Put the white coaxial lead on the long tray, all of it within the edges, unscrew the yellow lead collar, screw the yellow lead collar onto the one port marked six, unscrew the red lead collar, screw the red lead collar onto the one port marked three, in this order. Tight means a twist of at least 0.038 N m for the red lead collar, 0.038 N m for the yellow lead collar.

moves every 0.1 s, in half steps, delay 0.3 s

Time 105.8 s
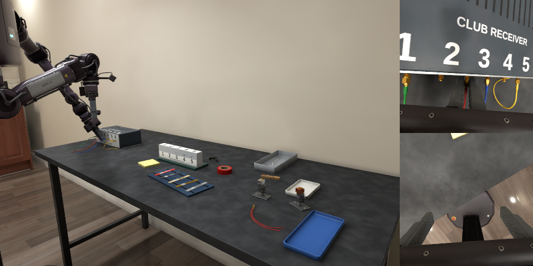C513 R390539529500600500536500407110e347516455 L355591641552586498568458440008e285465621

L498498502511500511500
L498498502523500524500
L498498502525500528500
L498498502525500528500
L498498502525500528500
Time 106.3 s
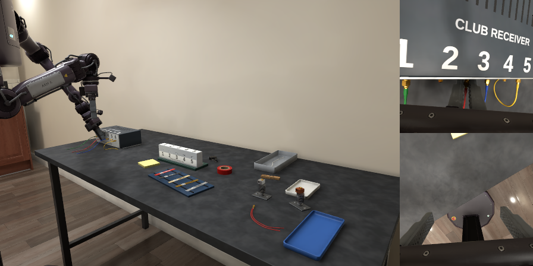C513 R390539529500600500536500407110e347516455 L355591641545589497570462439008e287465621

L498498502523502526500
L496498500516502515500
L496498496506500503500
hold
hold
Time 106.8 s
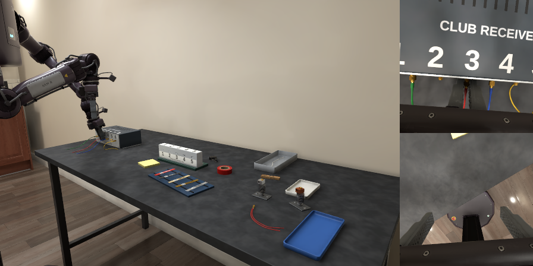C513 R390539529500600500536500407110e347516455 L354591641520596518575497434008e291466622

L498498496500500500510
L498498498500500500506
hold
hold
hold
hold
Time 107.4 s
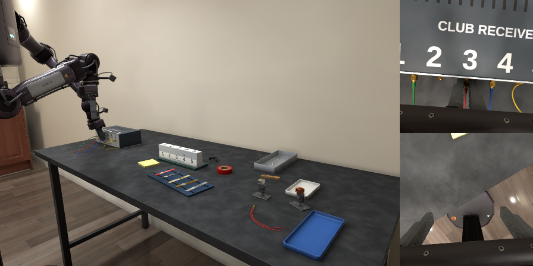C513 R390539529500600500536500407110e347516455 L354591641519596521575500434008e292466622

L496494502498500502500
L493496507
L494520505498500502500
L494544503
L501538494
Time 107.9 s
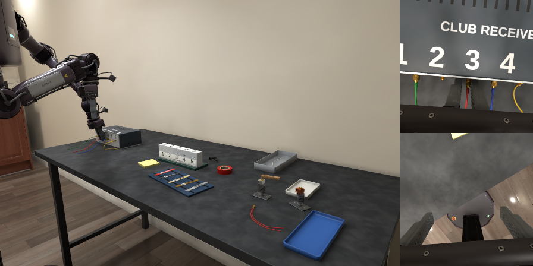C513 R390539529500600500536500407110e347516455 L354590642518596520575500434014e291466622

L511510487
L513472487
L503448494
L494458501
L485486510
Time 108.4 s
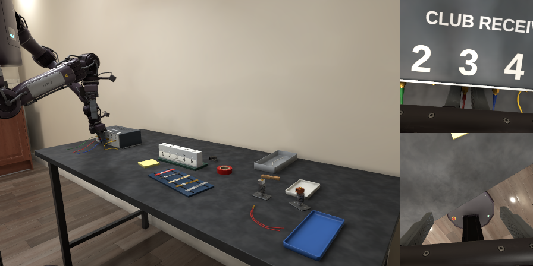C513 R390539529500600500536500407110e347516455 L355596641517597519575500434014e295471620

L485524510e510510497
L494548503e525530491
L504538496e525528491
L513508487
L513472487
